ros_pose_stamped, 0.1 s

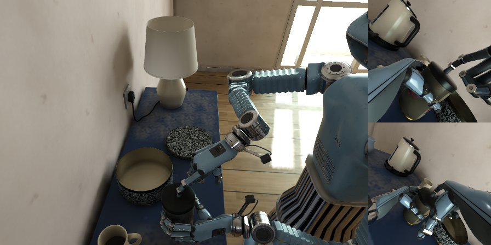R 513 135 146, 6 4 -100, 87 49 7, 73, tips 16 24 127, 15 160 125, 7 69 81, -9 63 71, -21 60 62. L 569 170 84, 61 -78 -10, -79 -62 -1, 97, tips 16 -33 129, 25 -146 127, 7 -147 127, -11 -146 122, -28 -143 107. Camera 542 591 776, 4 -77 -64, -100 -7 2
right_pose: {position: {x: 0.5126, y: 0.1350, z: 0.1457}, orientation: {x: 0.504, y: 0.863, z: 0.031, w: 0.015}}
right_gripper: {position: 0.0733}
right_thumb: {thumb_x: 0.0165, thumb_y: 0.0245, thumb_z: 0.1266}
right_index: {index_x: 0.0150, index_y: 0.1595, index_z: 0.1247}
right_middle: {middle_x: 0.0069, middle_y: 0.0689, middle_z: 0.0810}
right_ring: {ring_x: -0.0091, ring_y: 0.0627, ring_z: 0.0710}
right_little: {little_x: -0.0207, little_y: 0.0603, little_z: 0.0624}
left_pose: {position: {x: 0.5687, y: 0.1702, z: 0.0842}, orientation: {x: 0.667, y: -0.327, z: 0.602, w: 0.291}}
left_gripper: {position: 0.0968}
left_thumb: {thumb_x: 0.0159, thumb_y: -0.0332, thumb_z: 0.1291}
left_index: {index_x: 0.0251, index_y: -0.1464, index_z: 0.1275}
left_middle: {middle_x: 0.0065, middle_y: -0.1466, middle_z: 0.1274}
left_ring: {ring_x: -0.0113, ring_y: -0.1463, ring_z: 0.1220}
left_little: {little_x: -0.0278, little_y: -0.1426, little_z: 0.1066}

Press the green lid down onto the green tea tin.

right_pose: {position: {x: 0.5125, y: 0.1332, z: 0.1286}, orientation: {x: 0.505, y: 0.863, z: -0.001, w: -0.001}}
right_gripper: {position: 0.0590}
right_thumb: {thumb_x: 0.0160, thumb_y: 0.0217, thumb_z: 0.1255}
right_index: {index_x: 0.0170, index_y: 0.1511, index_z: 0.1302}
right_middle: {middle_x: 0.0069, middle_y: 0.0686, middle_z: 0.0805}
right_ring: {ring_x: -0.0092, ring_y: 0.0627, ring_z: 0.0707}
right_little: {little_x: -0.0200, little_y: 0.0604, little_z: 0.0623}
left_pose: {position: {x: 0.5691, y: 0.1699, z: 0.0841}, orientation: {x: 0.667, y: -0.327, z: 0.602, w: 0.292}}
left_gripper: {position: 0.0823}
left_thumb: {thumb_x: 0.0162, thumb_y: -0.0369, thumb_z: 0.1297}
left_index: {index_x: 0.0249, index_y: -0.1408, index_z: 0.1287}
left_middle: {middle_x: 0.0064, middle_y: -0.1432, middle_z: 0.1272}
left_ring: {ring_x: -0.0104, ring_y: -0.1432, ring_z: 0.1231}
left_little: {little_x: -0.0278, little_y: -0.1427, little_z: 0.1065}
